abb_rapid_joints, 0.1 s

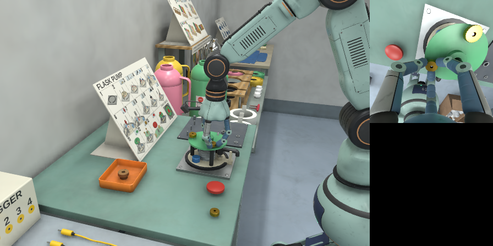R joints -6 6 116 -2 47 111, 387 38 102, 1 0 -100, -24 -97 0, 20, tips 0 -18 146, 16 10 146, -16 9 146. Torso joints 189. Base. Camera 222 915 568, 26 -87 -41, -96 -29 1
MoveAbsJ [-5.8,6.5,115.9,-1.9,46.7,110.9], vmax, fine, tool0;
g_MoveTo 20.2;
Set_thumb [0.0,-17.7,146.1];
Set_index [16.0,9.5,146.0];
Set_middle [-15.9,8.6,146.2];
Set_torso [189.3];
Set_base [0.0,0.0,0.0];

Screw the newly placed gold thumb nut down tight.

MoveAbsJ [-5.5,6.5,115.7,-1.3,47.1,139.8], vmax, fine, tool0;
g_MoveTo 5.6;
Set_thumb [0.0,-9.7,143.1];
Set_index [6.0,4.5,141.0];
Set_middle [-4.9,3.7,141.2];
Set_base [-0.1,-0.2,0.0];
